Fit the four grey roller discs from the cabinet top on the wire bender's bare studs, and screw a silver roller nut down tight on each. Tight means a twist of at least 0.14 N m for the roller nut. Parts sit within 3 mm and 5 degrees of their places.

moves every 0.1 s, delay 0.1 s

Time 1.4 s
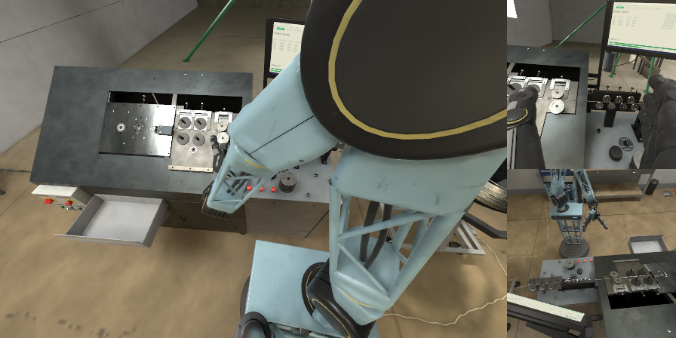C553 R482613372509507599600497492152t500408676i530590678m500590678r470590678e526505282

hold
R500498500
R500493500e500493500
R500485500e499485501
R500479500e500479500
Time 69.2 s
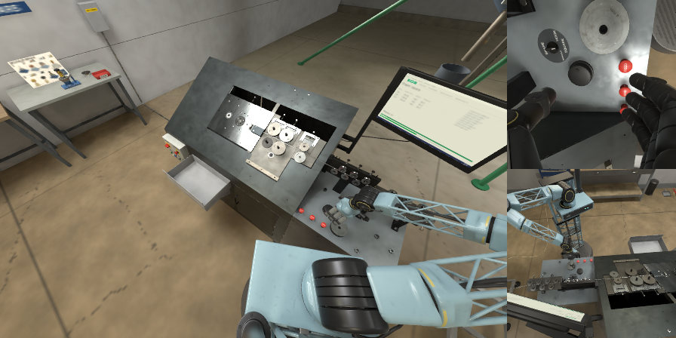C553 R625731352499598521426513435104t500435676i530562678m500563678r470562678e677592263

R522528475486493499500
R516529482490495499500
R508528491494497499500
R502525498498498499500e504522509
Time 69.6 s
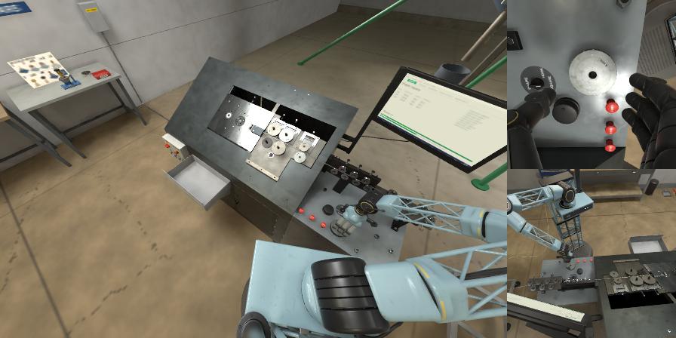C553 R634743341499600502433501426104t500435676i530562678m500563678r470562678e677592269

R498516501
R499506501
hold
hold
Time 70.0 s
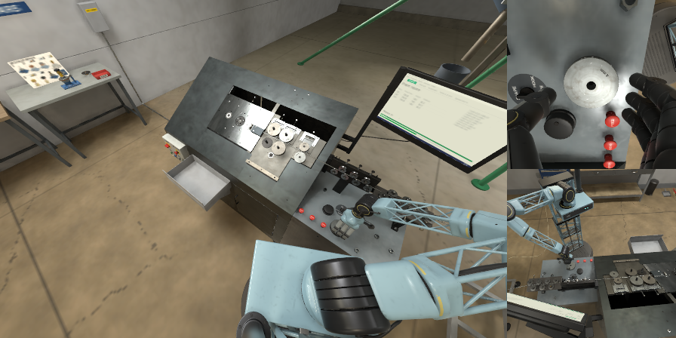C553 R635751340500600500434500425104t500435676i530562678m500563678r470562678e678599271

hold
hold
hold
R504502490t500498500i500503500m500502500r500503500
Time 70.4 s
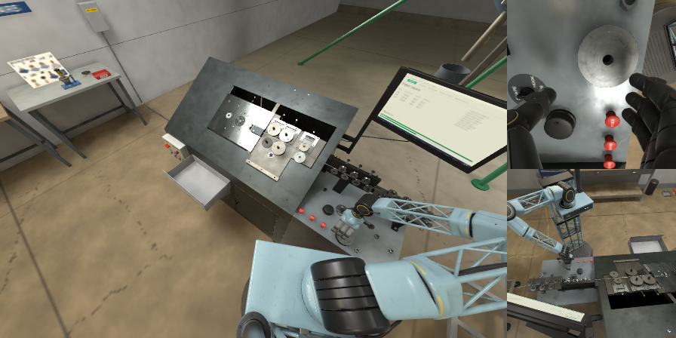C553 R635751340500600500434500425104t500435676i530562678m500563678r470562678e678599271

R507505480t500494500i500506500m500506500r500506500
R510507472i500506500r500506500
R510509471e502504476
R507515480e503512483
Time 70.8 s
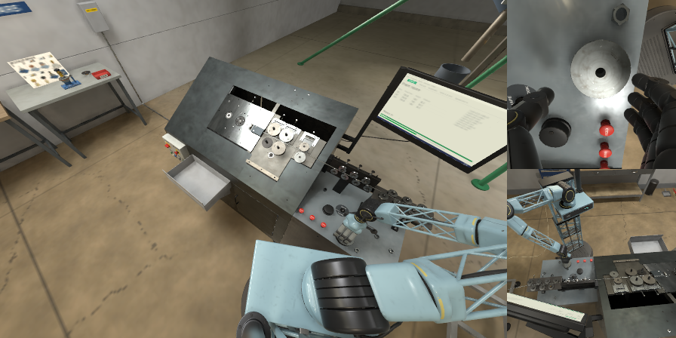C553 R638753333500600500434500425113t500431676i530567678m500567678r470567679e678598266

R503521490e504517493
R501522498e503520502
R500519500e503517502
R500510500
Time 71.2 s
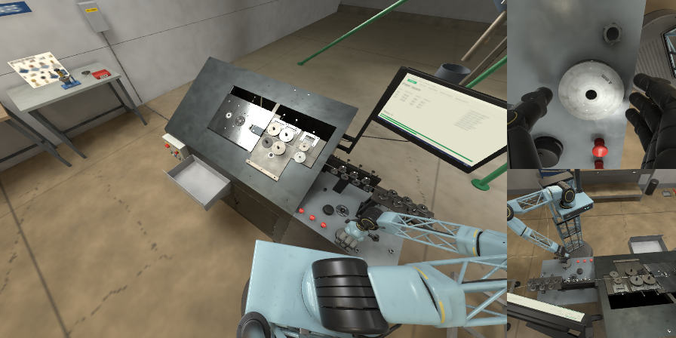C553 R640761327500600500434500425115t500430676i530568678m500568678r470568679e680605261

hold
hold
Rt500505500i500499500m500498500r500499500
Rt500508500i500495500m500495500r500496500
Rt500511500i500492500m500491500r500493500
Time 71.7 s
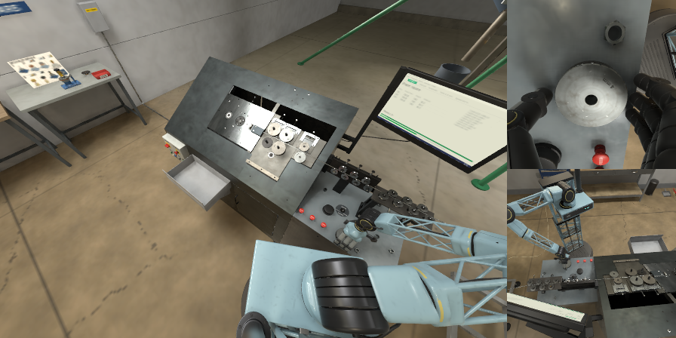C553 R640763328500600500434500425114t500430676i530568678m500568678r470568679e680607262

Rt500510500i500490500m500490500r500490500
Rt500497500i500489500m500489500r500489500
R499500499t500494500i500489500m500500501r500489500
Ri500489500m500501500r500489500
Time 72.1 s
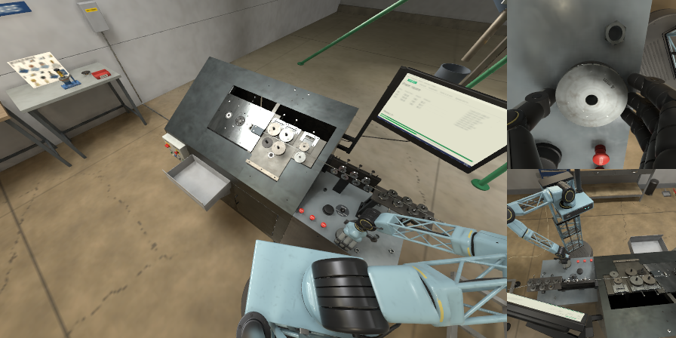C553 R640763328500600500434500425101t500437676i530558678m500561678r470558678e680607262

Ri500489500r500489500
Rt500504500i500500499m500500499r500500499
Rt500513500i500497499m500495500r500497499
Rt500522499i500493499m500491500r500494499
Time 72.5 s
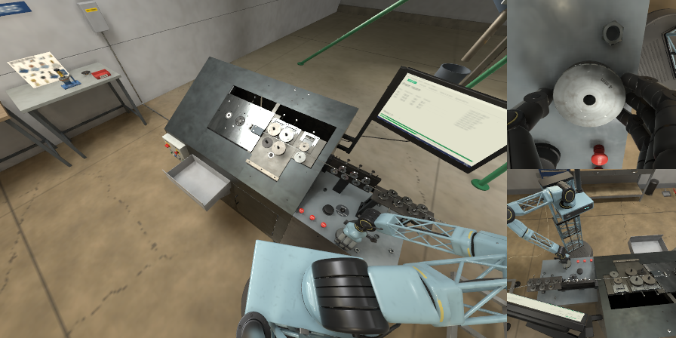C553 R640763327500600500434500425106t500432676i530550678m500561678r470550678e680607262

Rt500525499i500488499m500489500r500488499
Ri500487499m500489500r500487499
Rt500525499i500484499m500486500r500484499
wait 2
R500486500500500500500
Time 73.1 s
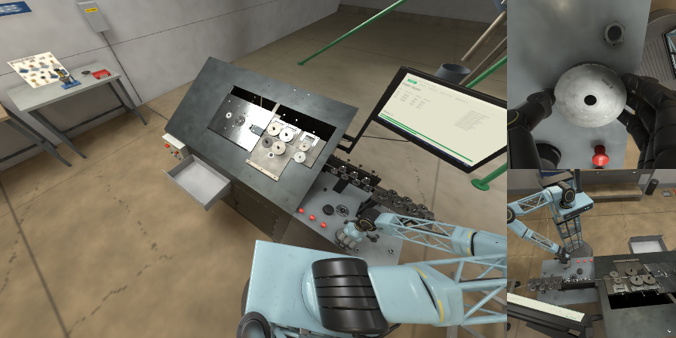C553 R640763327500600500434500425098t500437676i530550678m500558678r470550678e680607262

R500470501500501500500
R499455505500502500500t500526499i500486499r500487499e493461495
R496444509501503500500
R488446518505504499500
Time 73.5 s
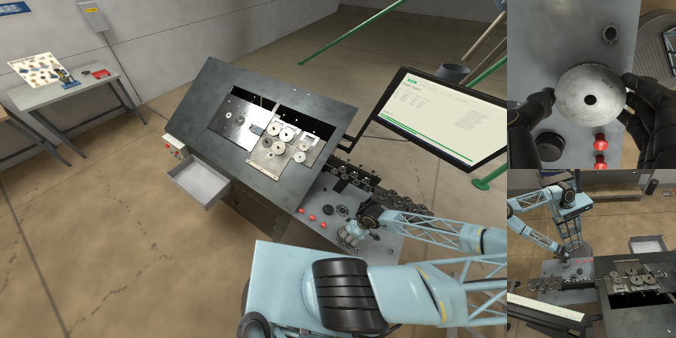C553 R640753328500600500433500426098t500437676i530550678m500558678r470550678e678598261

R479455527508505498500e493474497
R473465534510506498500e498492499
R471469537512506498500e500501502
R469473538513506498500e503510503
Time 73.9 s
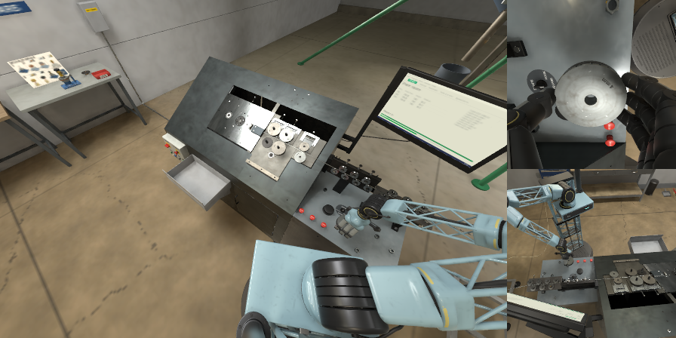C553 R632735339503599510427509432098t500438676i530550679m500559678r470551679e676587260

R468475538514506498500
R468477539515506499500
R468478539515506499500
R466480539514506499500e505533520
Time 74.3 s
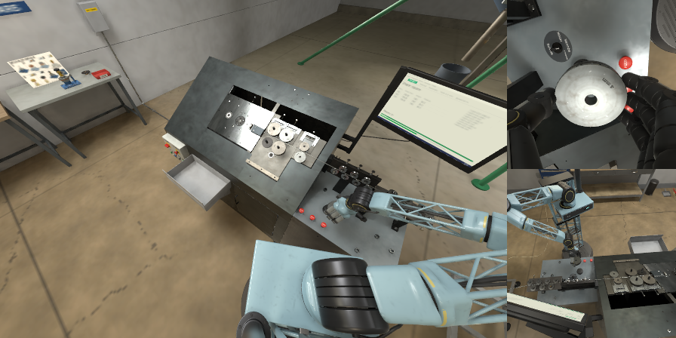C553 R618725356507595529422523442098t500438676i530551679m500559678r470551679e678595263

R465480539513505499500e502535527
R465481539512505499500
R465481539511506499500
R465482539510506499500
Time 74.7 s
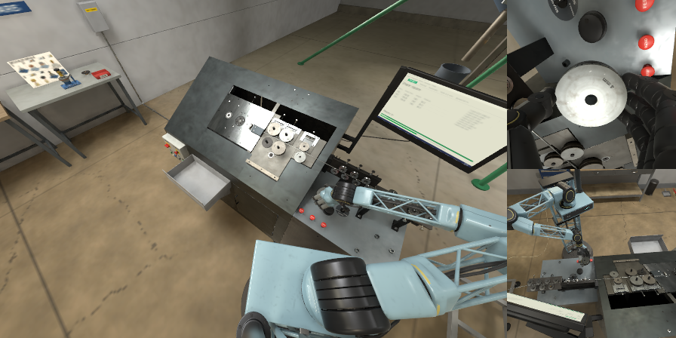C553 R604717373511589545417533455098t500438676i530551679m500559678r470551679e679609276

R464483539509506499500
R463483539508506499500
R463483539508505499500
R463484538507505499500r500485498
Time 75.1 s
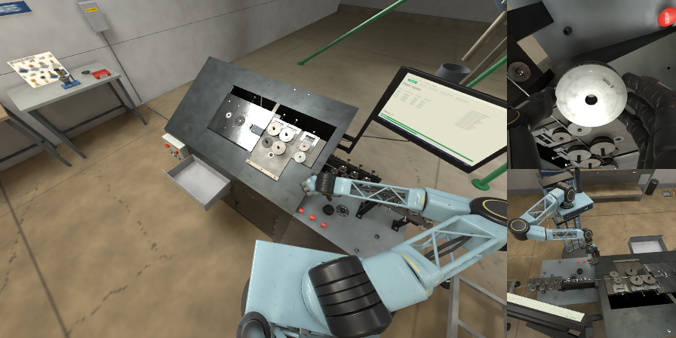C553 R588711391517582554414539468098t500438676i530551679m500559678r470551679e673619299

R463484538506506499500e472515555
R462484538506506499500
R462485538505506499500
R462486538504506499500
